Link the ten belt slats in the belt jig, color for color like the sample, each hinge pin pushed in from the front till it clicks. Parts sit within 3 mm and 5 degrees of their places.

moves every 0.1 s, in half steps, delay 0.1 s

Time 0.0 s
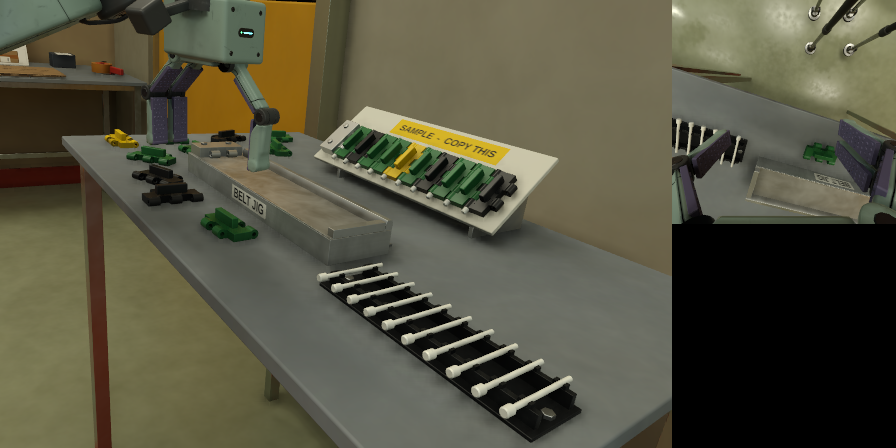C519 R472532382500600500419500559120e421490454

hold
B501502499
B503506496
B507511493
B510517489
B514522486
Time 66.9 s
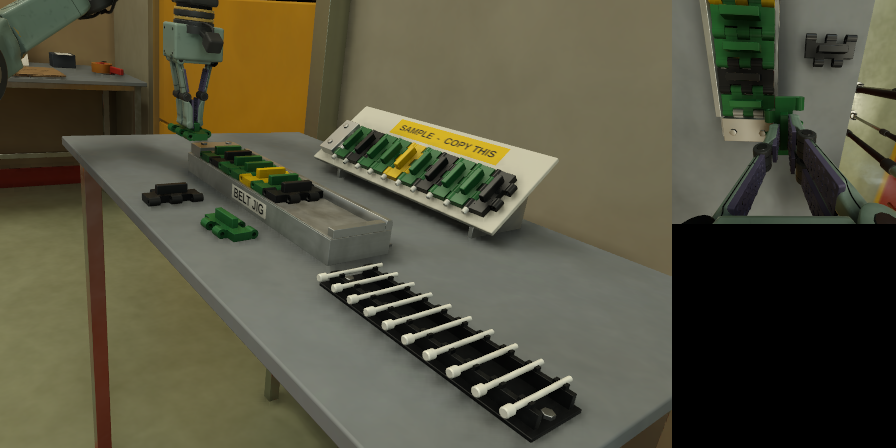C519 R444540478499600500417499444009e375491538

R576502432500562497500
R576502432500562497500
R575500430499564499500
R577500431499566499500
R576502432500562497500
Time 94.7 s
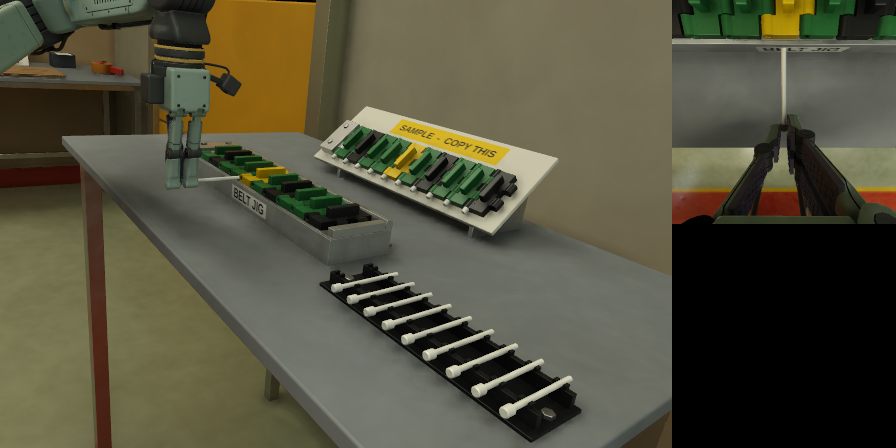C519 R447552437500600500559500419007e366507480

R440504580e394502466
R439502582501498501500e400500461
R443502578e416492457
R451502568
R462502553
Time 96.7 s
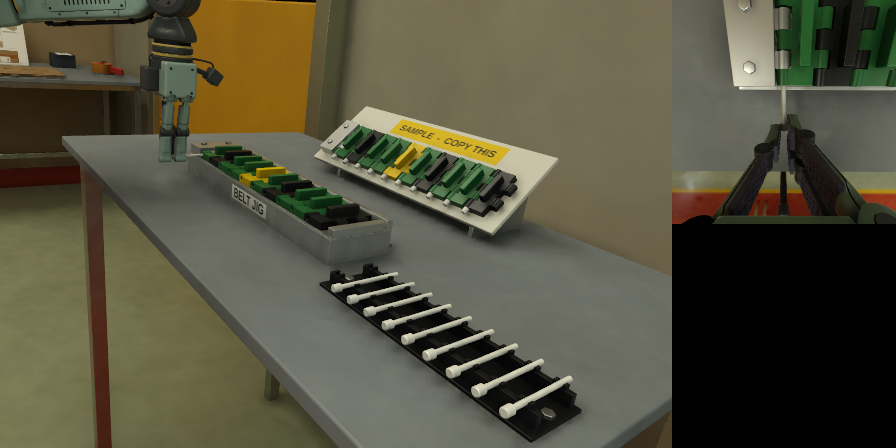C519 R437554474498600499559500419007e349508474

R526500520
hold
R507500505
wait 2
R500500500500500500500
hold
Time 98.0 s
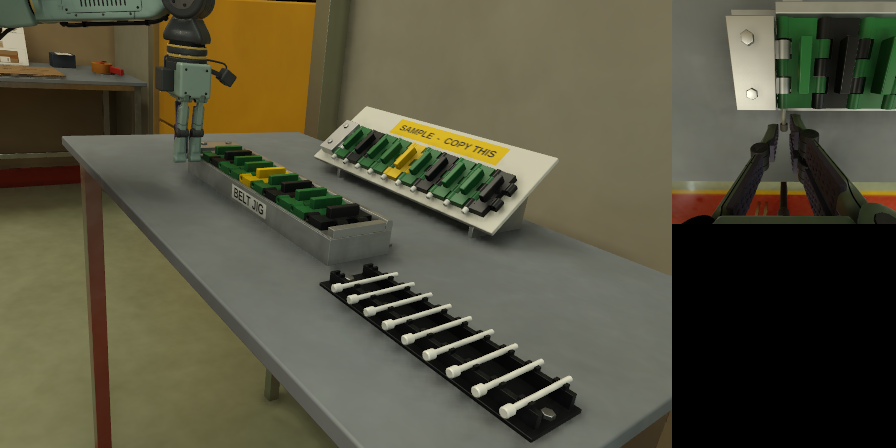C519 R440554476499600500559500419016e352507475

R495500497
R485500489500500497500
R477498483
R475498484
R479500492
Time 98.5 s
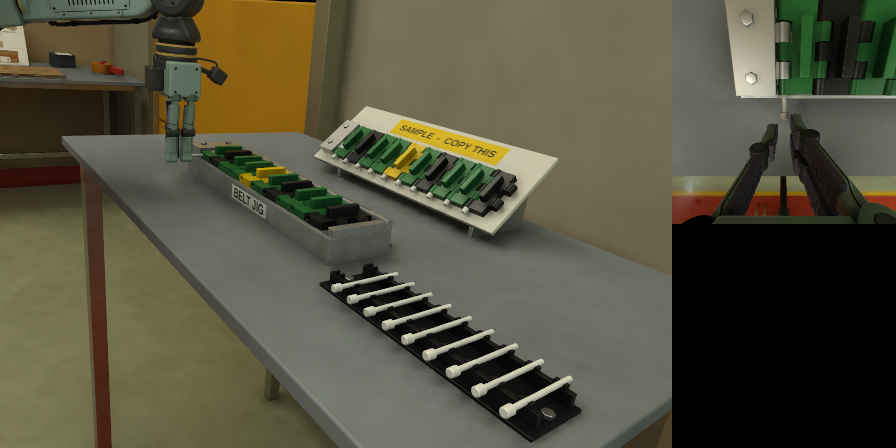C519 R436554473500600500559500419016e347508473

R483500505
R488500514
R499500514
R512502513
R522500515
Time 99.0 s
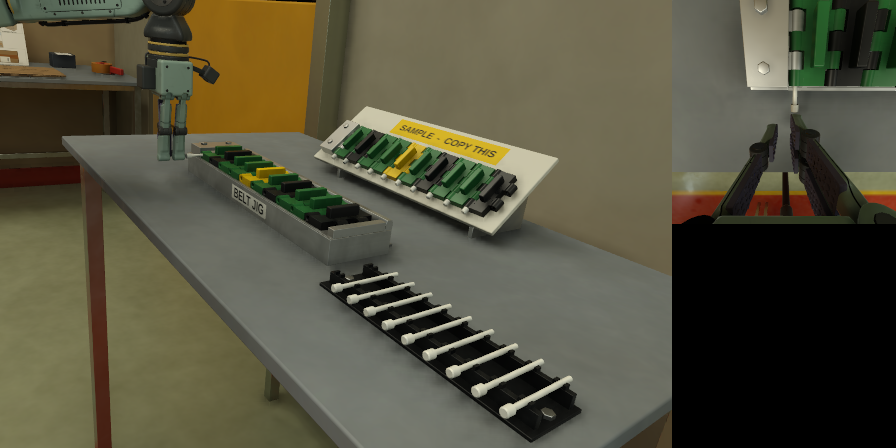C519 R434554476500600500559500419016e345508472

R524500518
R526500520
R522500515
hold
hold
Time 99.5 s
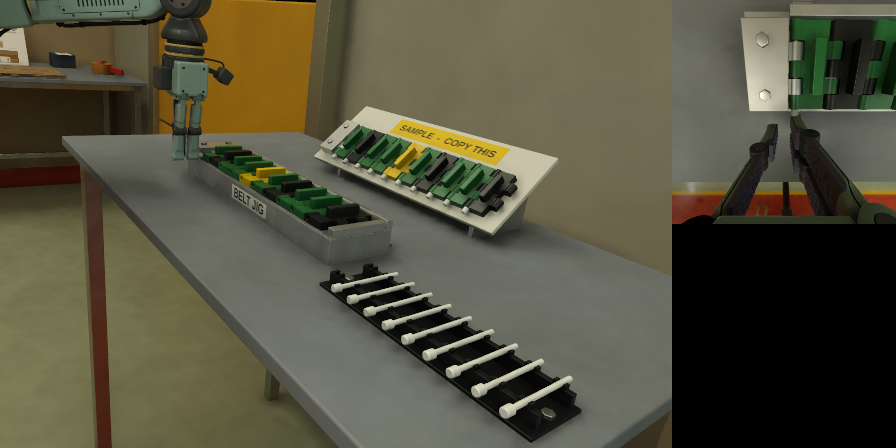C519 R439554479499600499558500419015e350508475

R493498493
R486496478
R495496456
R516496437
R541498423
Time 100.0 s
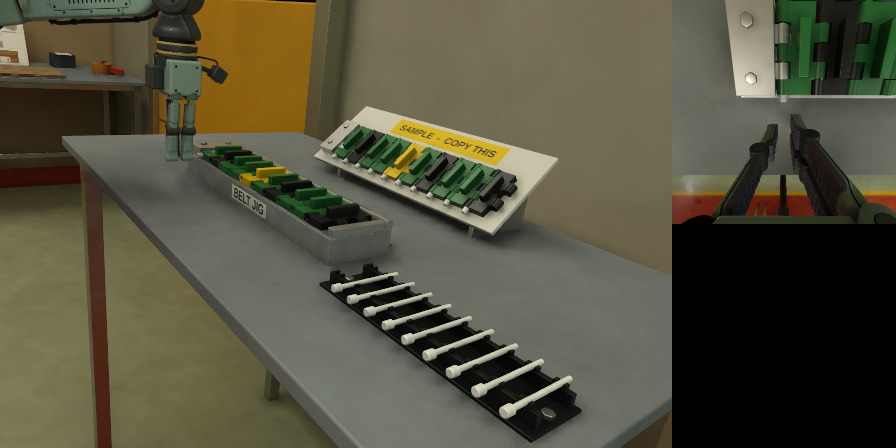C519 R438553472500600500559500419016e348507473

R556498415
R563498411
R564498410
R563498409
R560498411e593476508
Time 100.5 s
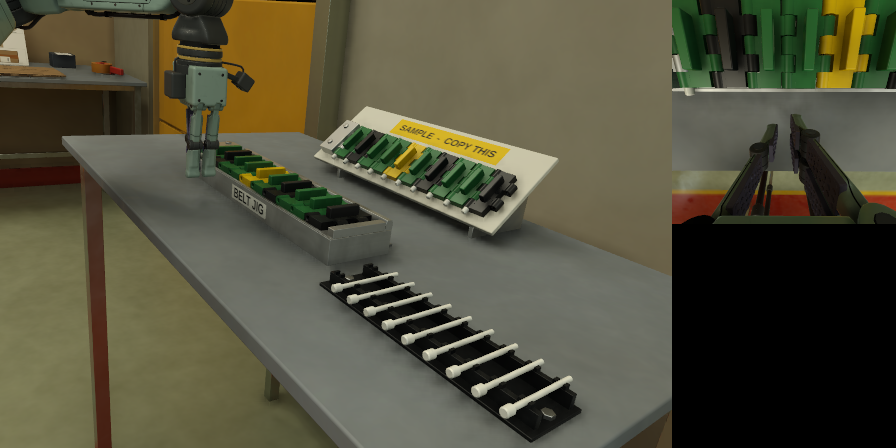C519 R455552446500600500559501419016e371497478

R563498411e602484506
R563498414e610506506
R564498410e615508499
R563498411e610492485
R563498411e613498479
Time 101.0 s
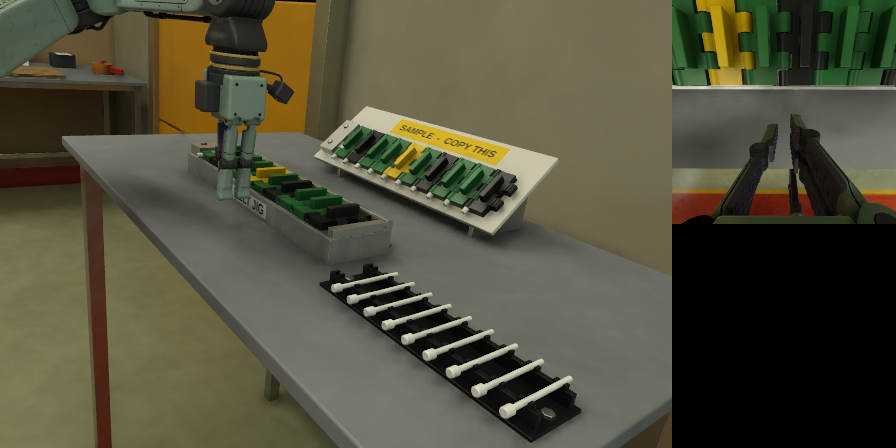C519 R472552422499600500559500419016e401495477

R560498411e615514475
R561500413e608508465
R561498413e599492452
R561496413500498497500e594492446
R563498411e601518445
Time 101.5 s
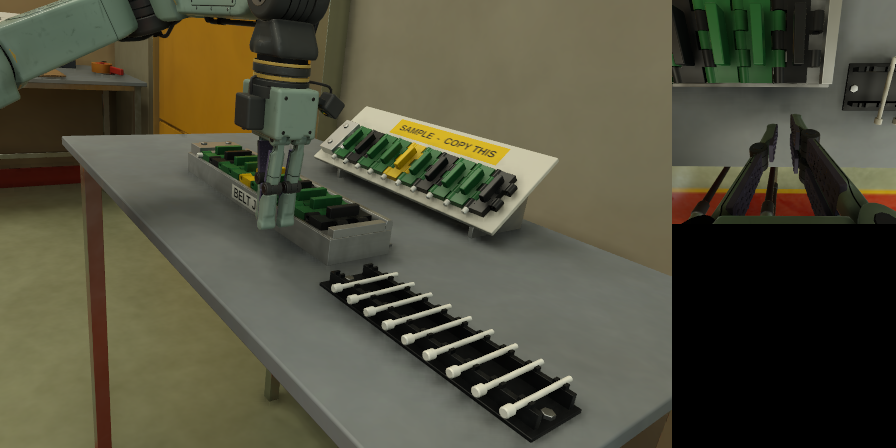C519 R489551398500600500559501419016e431495466

R563498411e597524440
R560500414
R552502426
R543506440
R526514463
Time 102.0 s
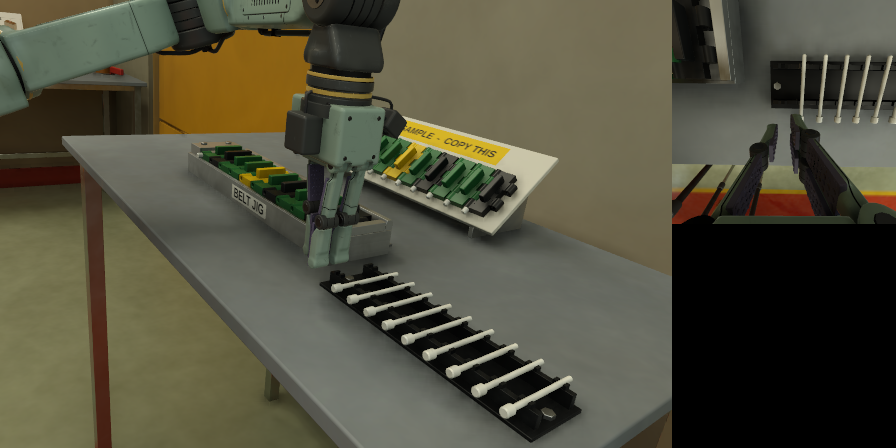C519 R503551377500600500560501420016e450498452

R511520488
R504514499
hold
hold
hold
R499510501
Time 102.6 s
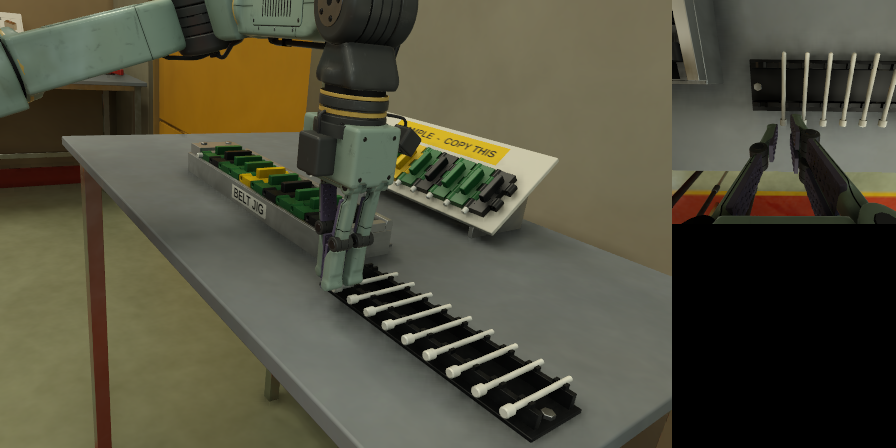C519 R506555374500600500559500420016e454499448

R500520500
R500522500
R500516500500502500500
R500508500
hold
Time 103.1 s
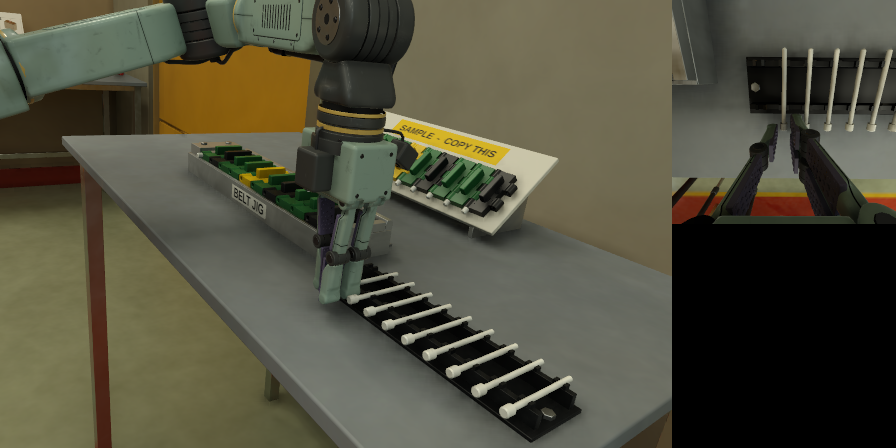C519 R506559374500600500559500419016e454501448

hold
R500500500500500500484
hold
hold
hold
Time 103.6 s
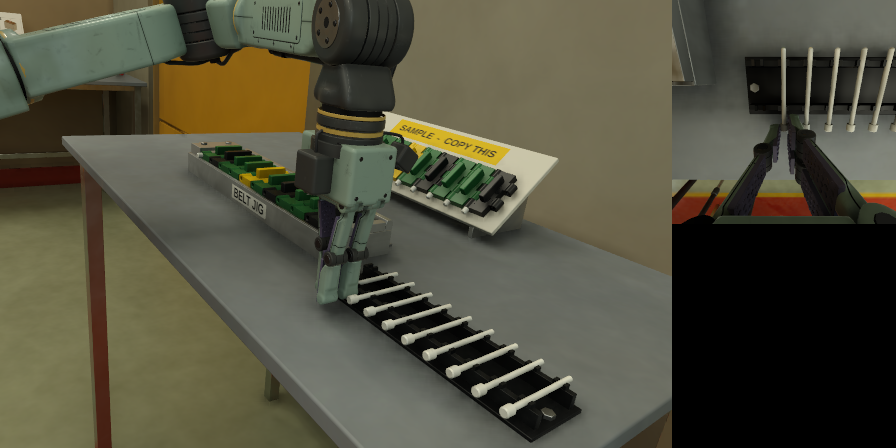C519 R506559374500600500559500419008e454501448

hold
hold
R497492500
R496476498
R477464502
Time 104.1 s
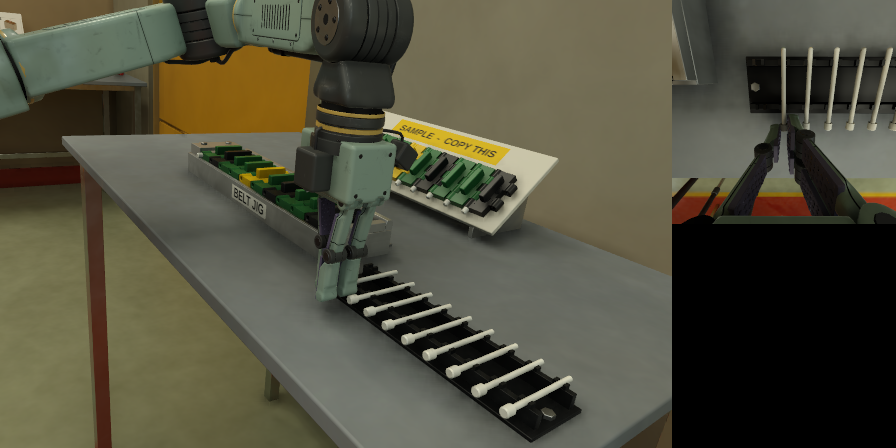C519 R505557374500600500559500419007e454500448

R446464506
R425472524
R419484548e442496558
R424496568
R430502581
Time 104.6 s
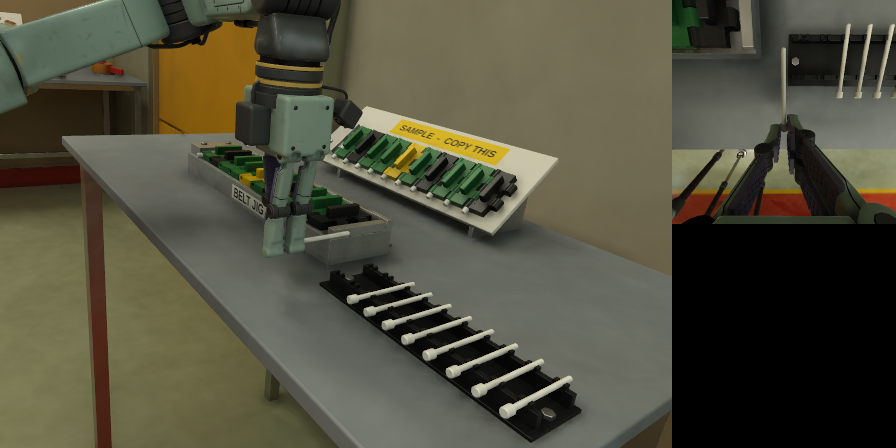C519 R487550383502600500559499419007e440497461

R433504587
R436504587
R436504590e399528558
R434504588e397532550
R434506588e393536542
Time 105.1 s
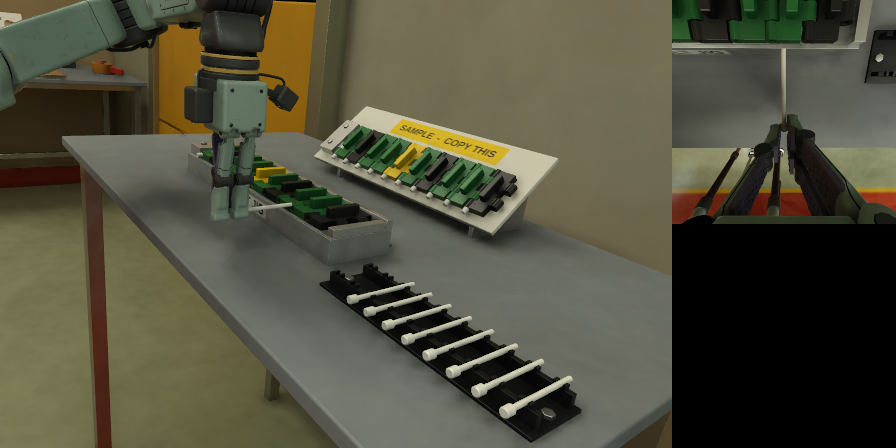C519 R469551407501600500559499419007e412503477

R433504590e385532533
R436504590e370502517
R436504587500498503500e369502507
R434504588e367502496
R436504587e373502485
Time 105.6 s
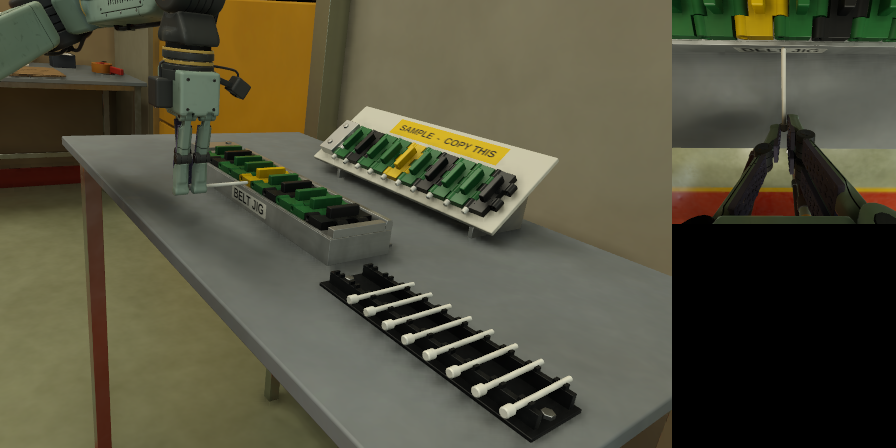C519 R451553431501600499560499420007e377507482

R436504587e378494472
R436504587e380496465
R440502580e403508466
R452502567e424496466
R466502552e448482469
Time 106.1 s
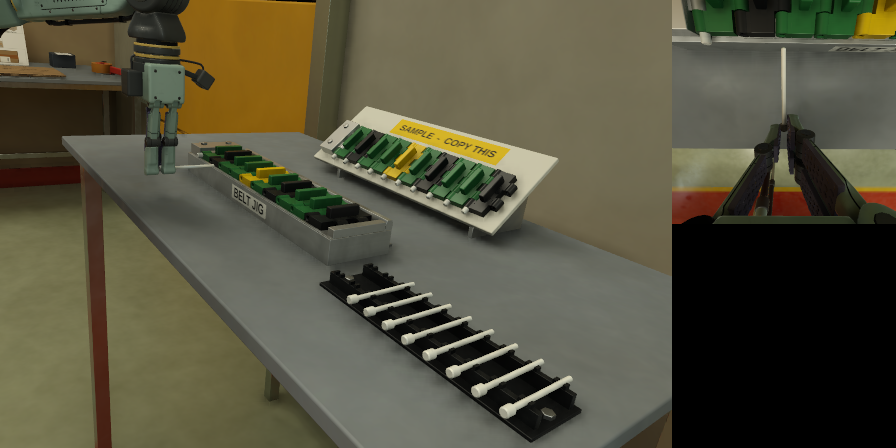C519 R435553453500600499560499420007e347507473

R480502534e470490481
R492502521
hold
hold
hold
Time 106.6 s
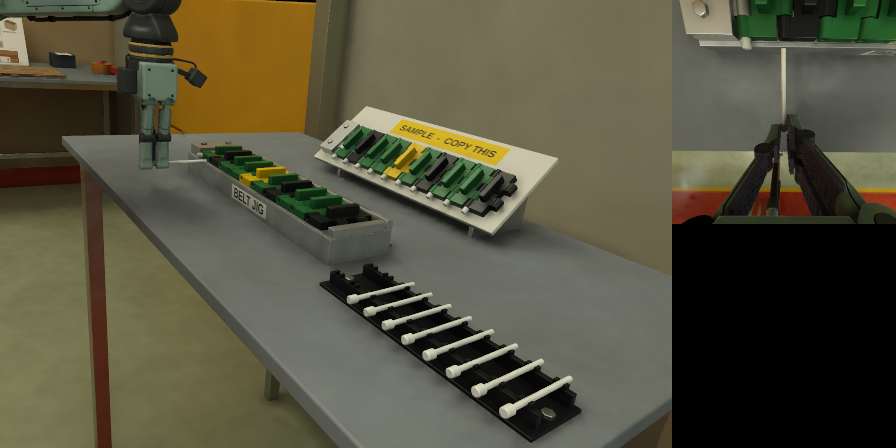C519 R432554459500600500560500420007e343506470

R504500502500502500500
R508498506
R515498511
R520500514
R530502521
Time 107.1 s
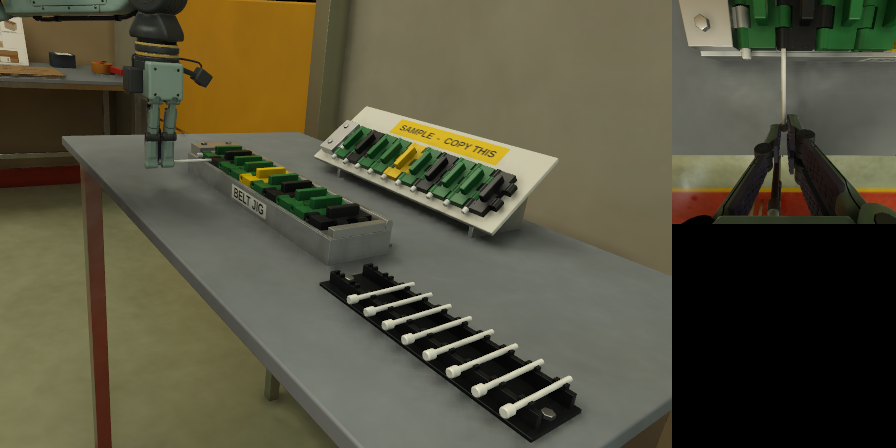C519 R435554461500600500559500419007e346506472

R537500529
R541500531501500499500
R539500529
R533500524
R526500520
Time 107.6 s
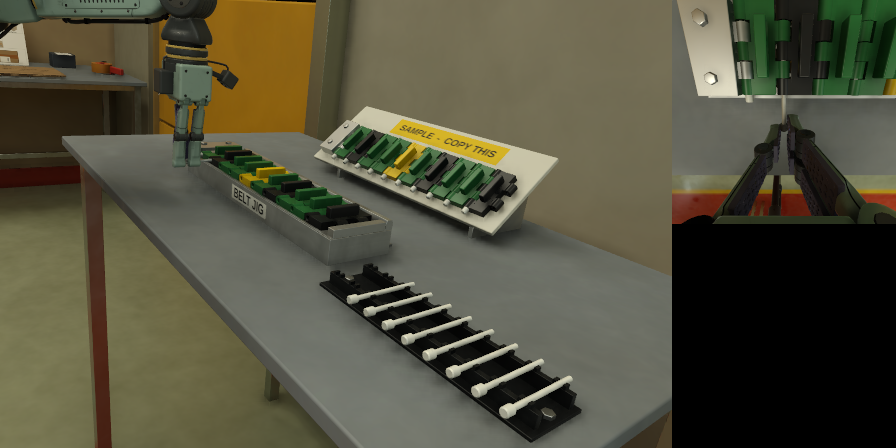C519 R444554467499600499559500419007e354505475

R516500512
hold
hold
hold
R500500500500500500500
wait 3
R500500500500500500510
R500500500500500500508
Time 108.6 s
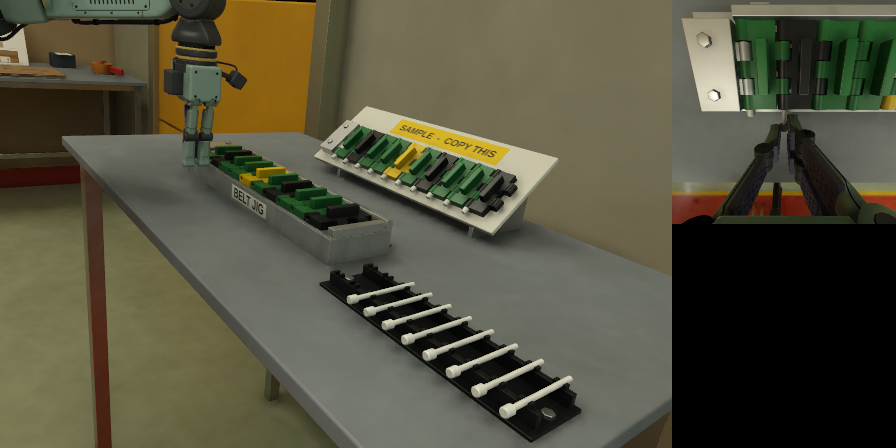C519 R446554469499600500559500419007e357505476

hold
hold
R496500496
R485500489501500499500
R477498483
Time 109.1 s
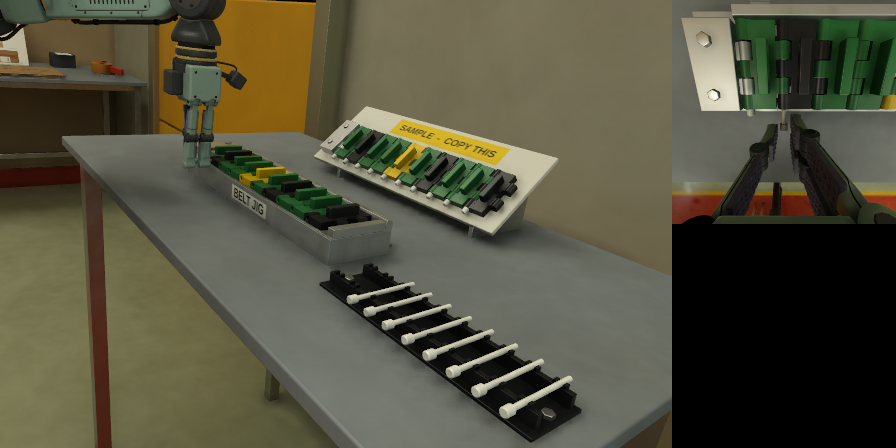C519 R445554468500600500559500419016e355505476

R475498484
R478500490
R483500505
R489500515
R501500516
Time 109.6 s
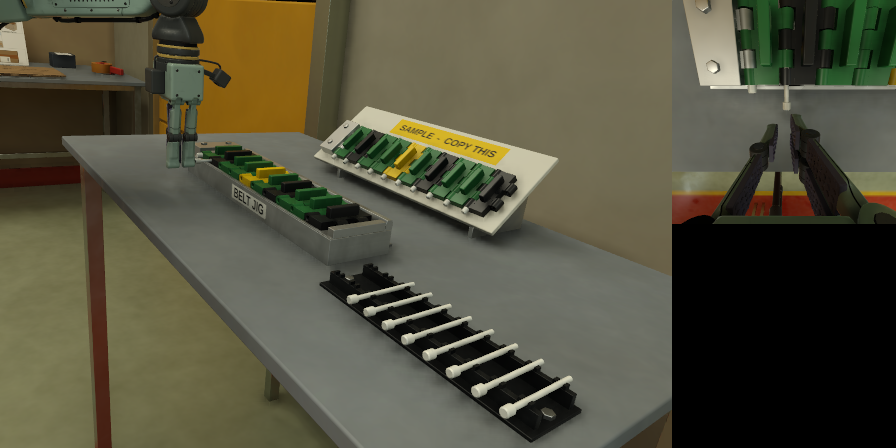C519 R440554467500600500559500419016e350505474

R512500513
R520500514
R523500517
R526500520
R523500517
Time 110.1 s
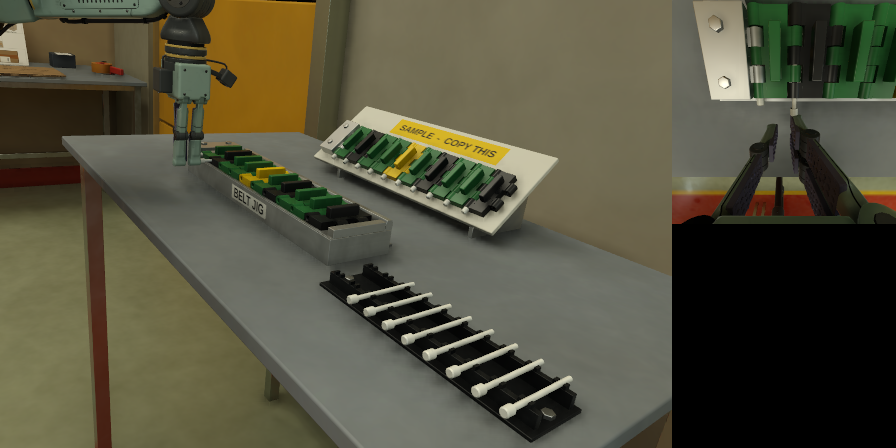C519 R442554470499600500558500419015e353505475

hold
hold
R495500494
R485498481
R495496459
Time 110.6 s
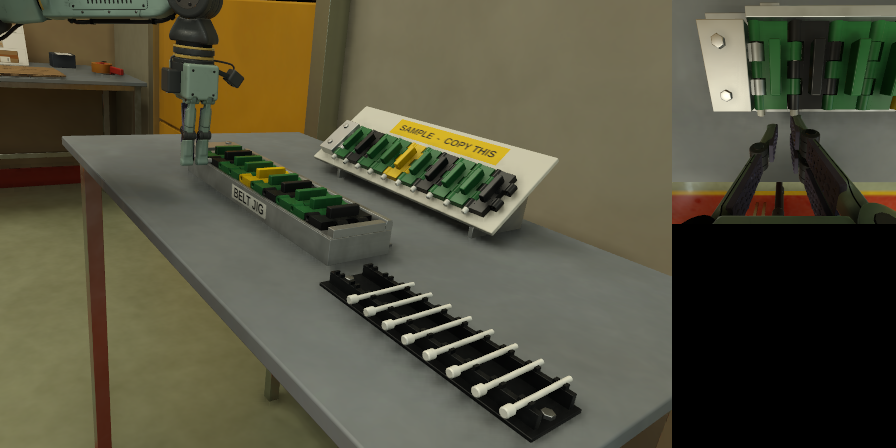C519 R444554470500600500558500419016e354505475

R516494440
R540498424
R554498417
R560498414
R559498413
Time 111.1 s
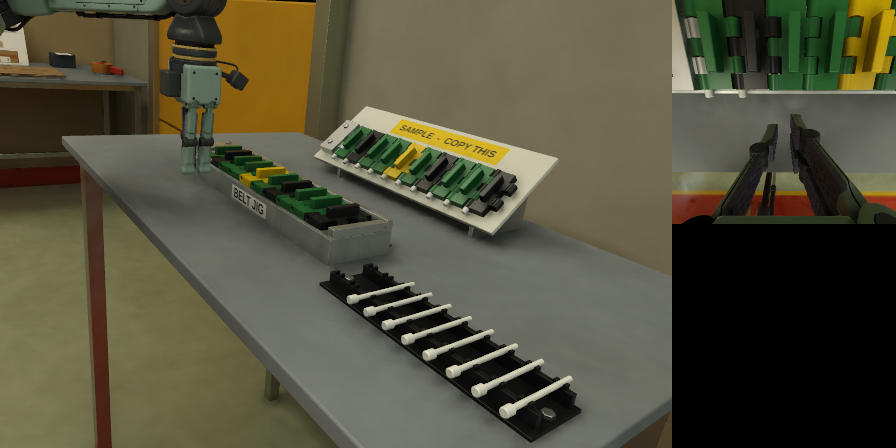C519 R452552452500600501559501419016e368498477

R560498411e596484508
R560498414e607510512
R561498413e610510506
R560500414e605490489
R560498414e609498483
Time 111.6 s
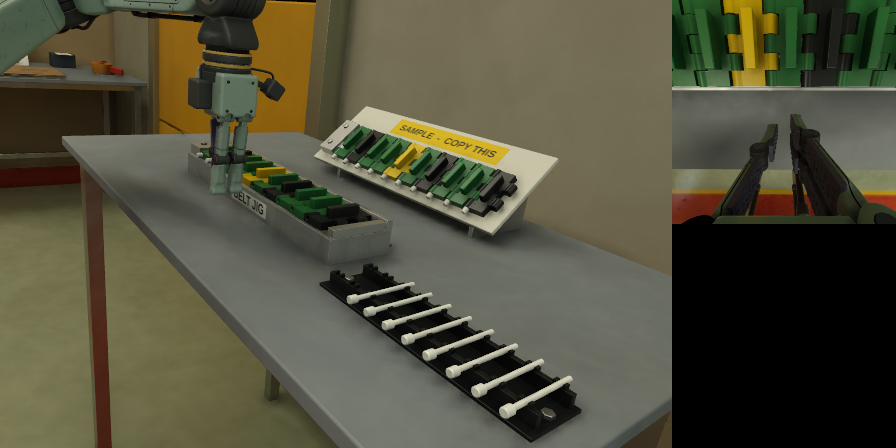C519 R469552427499600500559501419016e398495478

R561498413499498499500e614516481
R563498414e609506469
R558498415e596486457
R559498413e595492453
R561498413e602518452
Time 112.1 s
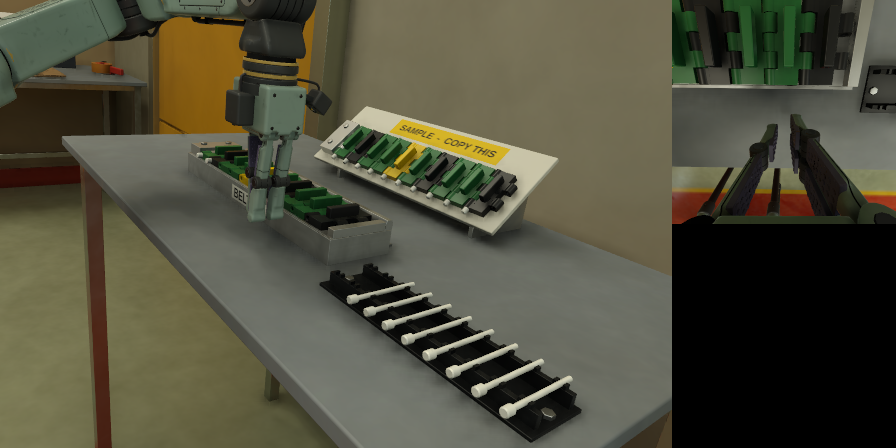C519 R485551403499600500559501420016e427495468

R561498413e598522444
R561500413e586508437
R558498415
R560498417
R552502429
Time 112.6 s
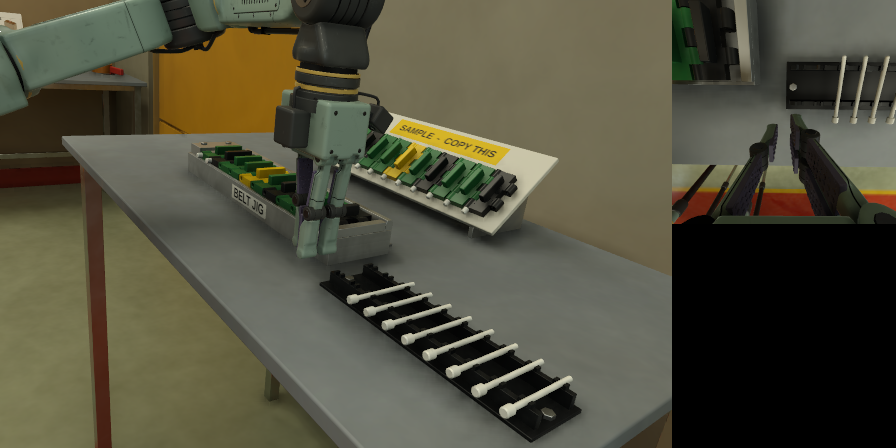C519 R502551379499600500559501420016e451497450

R540508443
R523514466
R512520486
R504514499
hold
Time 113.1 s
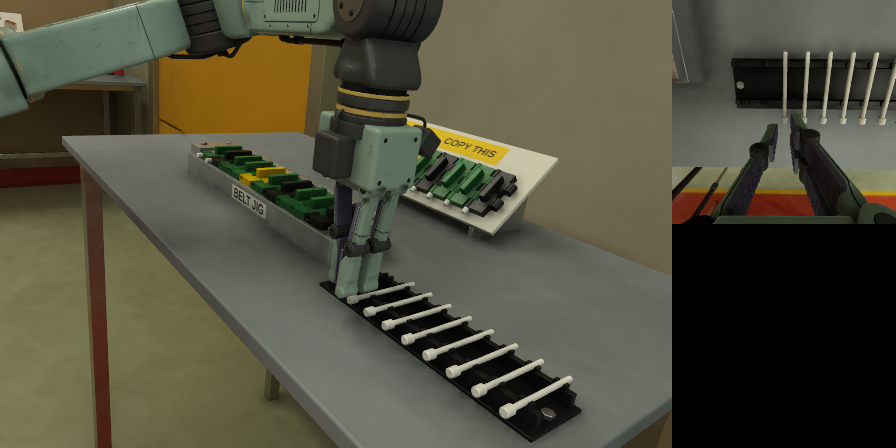C519 R510554368500600500559500420016e458499442

hold
hold
R500510500
R500520500
R500522500
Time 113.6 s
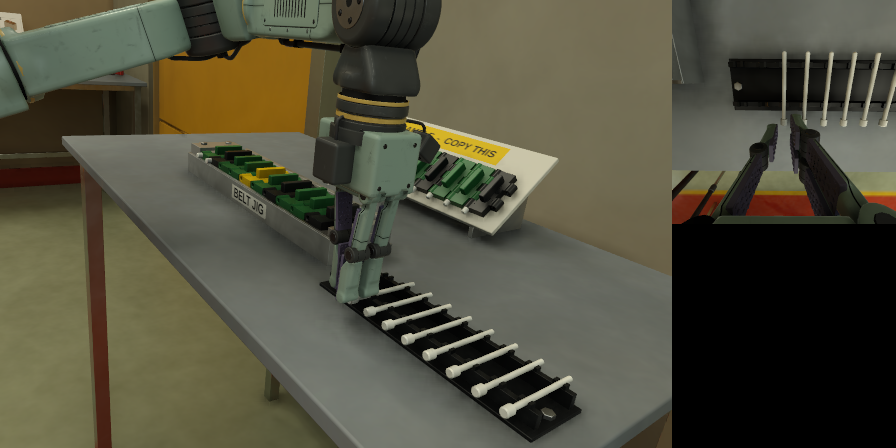C519 R510556369500600500559500420016e458499442

R500518500
hold
hold
hold
R500500500500502500484
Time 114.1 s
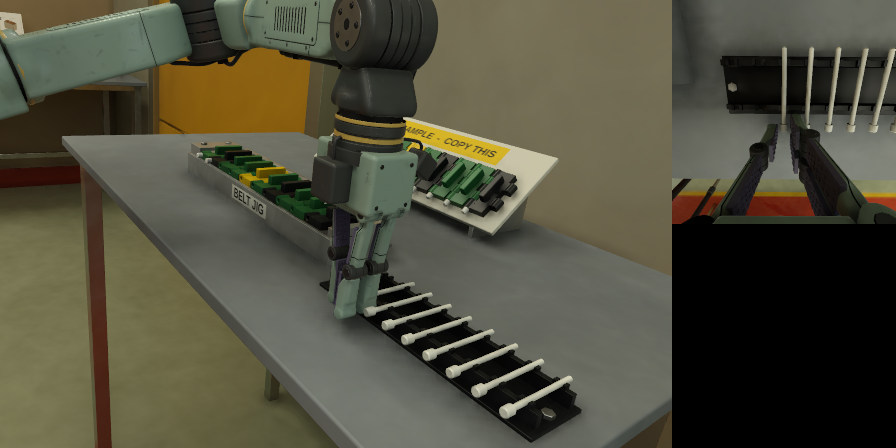C519 R510559369500600500559500419016e458500443

hold
R500500500500500500500
hold
hold
hold
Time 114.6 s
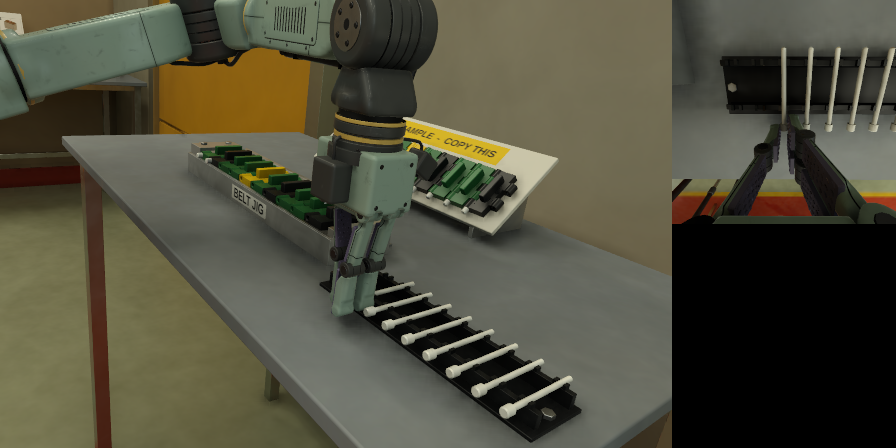C519 R510559369500600500559500419008e458501443

R499492499
R496476498
R477466502
R449464506
R429472523
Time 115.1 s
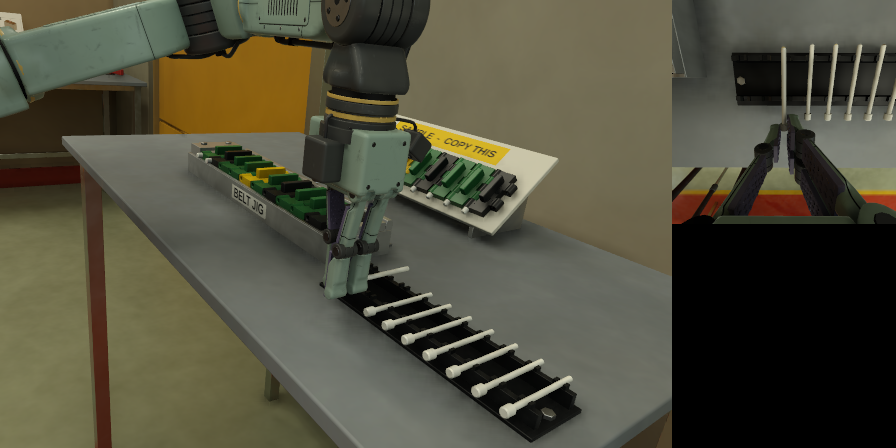C519 R504553369501600500559500419007e455497445

R421484547e449496560
R423494567
R429502580
R432504585
R436504587
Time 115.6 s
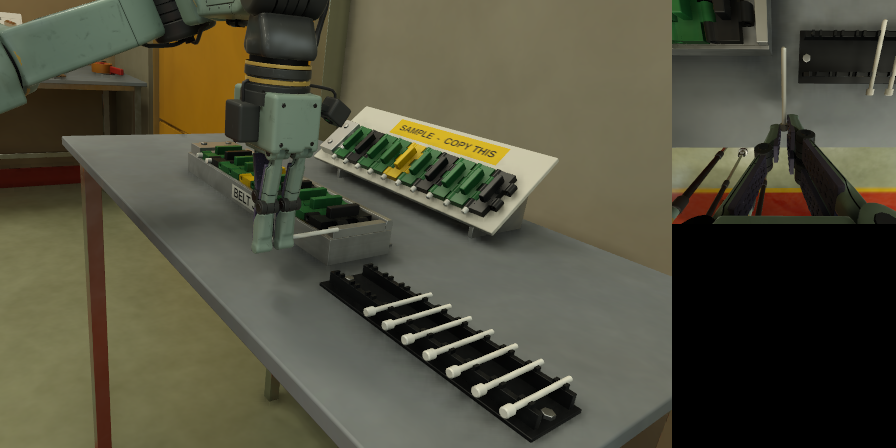C519 R484551387501600500559499419007e436497464

R437504586
R436504587e406528557
R437504586
R437506589
R436504587
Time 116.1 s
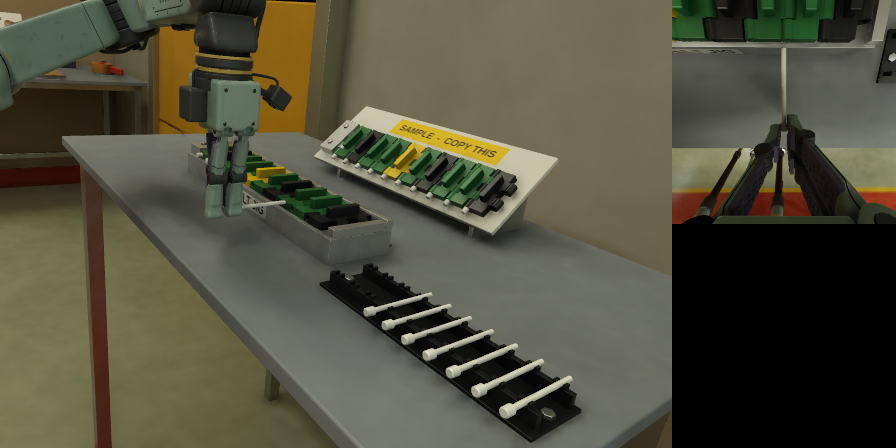C519 R467552410501600500559499419007e408504479

R436504587
R437504586e373506511
R436504587e370504501
R436502584e373502490
R439504584e378500481
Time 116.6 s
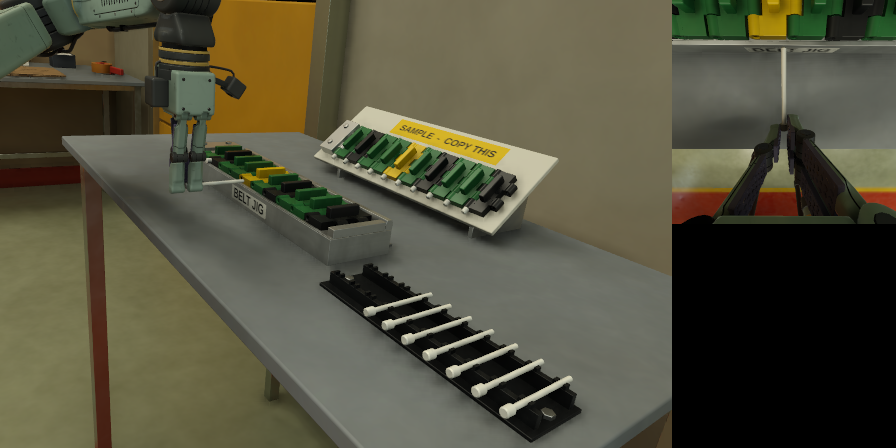C519 R449553434501600500559499419007e373508481

R443504578501498501500e391496474
R453504564e411486470
R467502551e438488475
R481502533
R492502521
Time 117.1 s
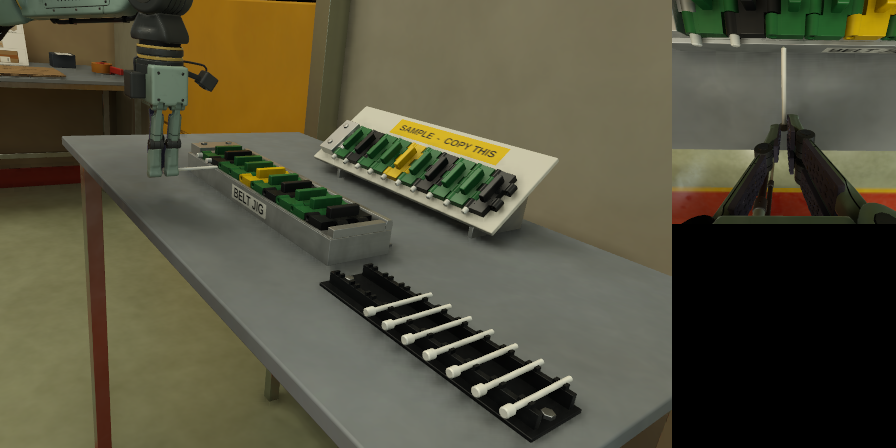C519 R438554449500600500559500420007e353506476

R497500508
hold
hold
hold
R505500503500502500500
R511500506
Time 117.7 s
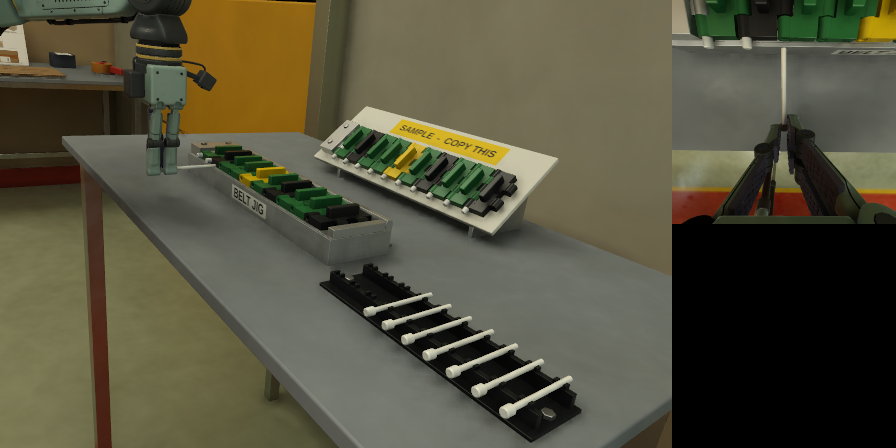C519 R438554451500600500559500420007e352507475

R515500511
R519500515
R528500523
R538500528
R542500529
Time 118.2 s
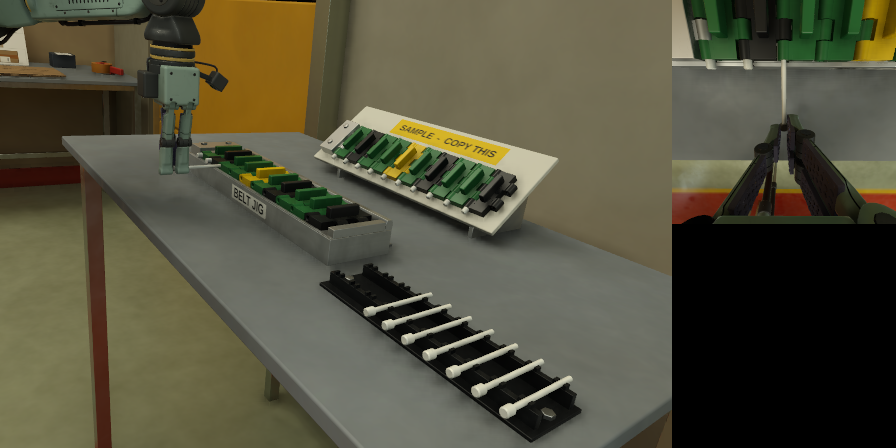C519 R443554455500600500559500419007e358506477

R539500529
R533500524
R526500520
R516500512
hold
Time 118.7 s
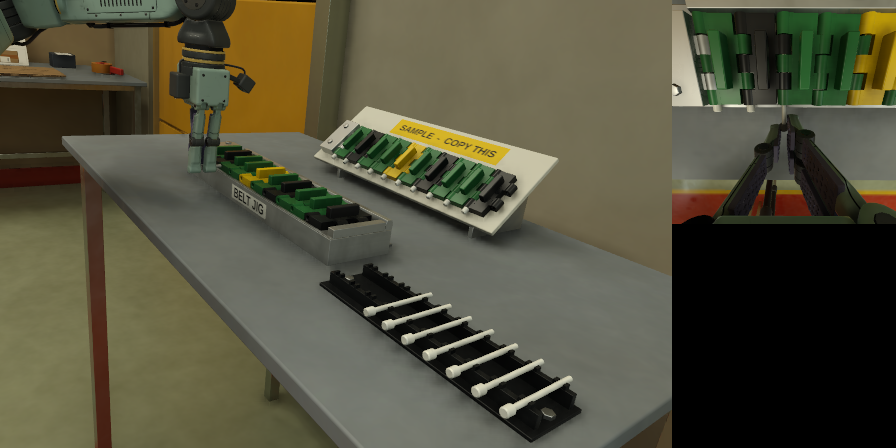C519 R451554461499600500559500419007e364506479

hold
hold
R500500500500500500500
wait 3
R500500500500500500510
R500500500500500500509
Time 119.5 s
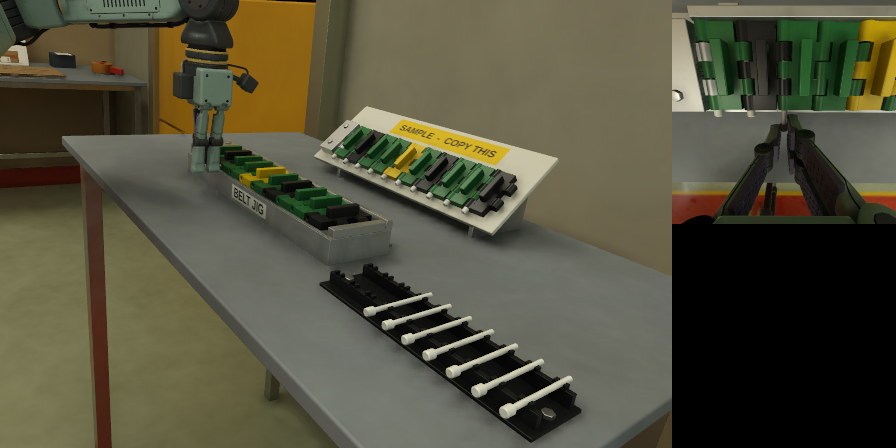C519 R452554461499600500559500419007e365506479

hold
hold
hold
R491500492
R478500485500500497500
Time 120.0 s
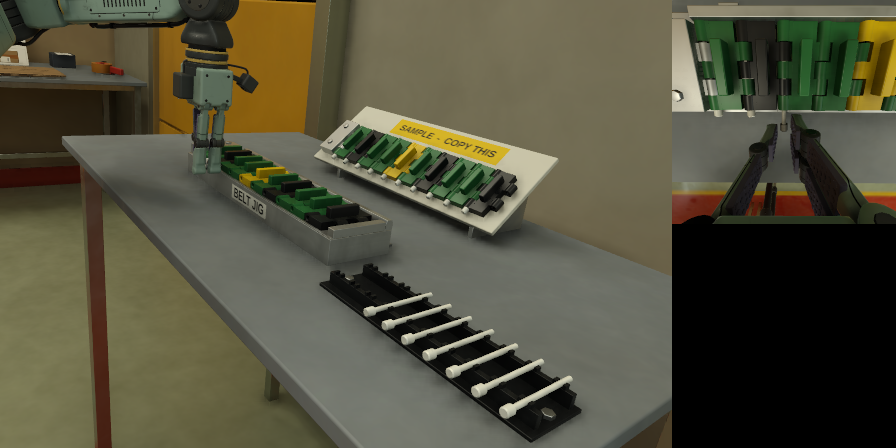C519 R451554461499600500559500419016e364506479

R474500483
R477500486500500500500
R482500498
R485500511
R493500517
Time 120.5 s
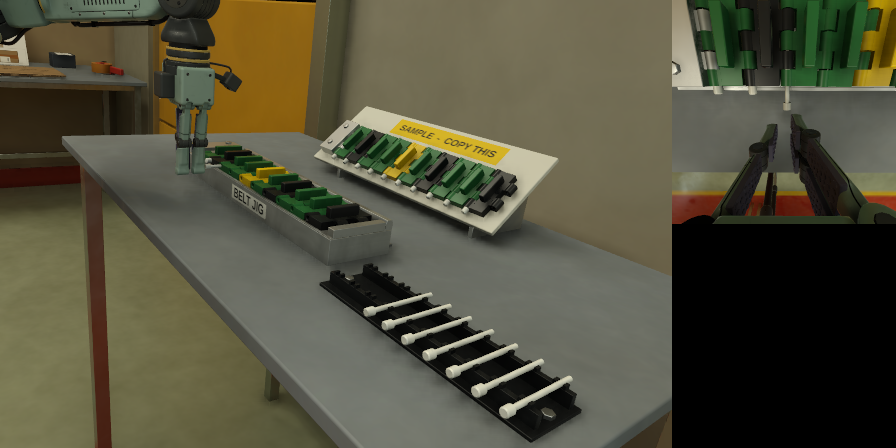C519 R446554459500600500559500419016e359506477

R506500513
R518500514
R523500517
R524500518
R523500517
